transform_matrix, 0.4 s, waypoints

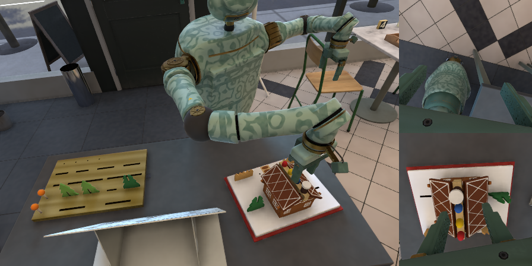R 578 -158 213, -1 0 -100, -16 -99 0, 49. L 298 433 200, 0 0 -100, 88 -48 0, 110. Base. Camera 736 -600 763, -61 40 -69, 60 80 -7
right matrix: 0.987 -0.158 -0.007 0.578 -0.158 -0.987 0.001 -0.158 -0.007 0.000 -1.000 0.213; gripper: 0.049
left matrix: 0.481 0.877 -0.005 0.298 0.877 -0.481 -0.001 0.433 -0.003 -0.004 -1.000 0.200; gripper: 0.110
base: 0.000 0.000 0.000

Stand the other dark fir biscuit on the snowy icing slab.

right matrix: 0.966 -0.258 -0.004 0.475 -0.258 -0.966 0.003 -0.251 -0.005 -0.001 -1.000 0.194
left matrix: 0.481 0.877 -0.004 0.298 0.877 -0.481 -0.001 0.433 -0.003 -0.003 -1.000 0.200
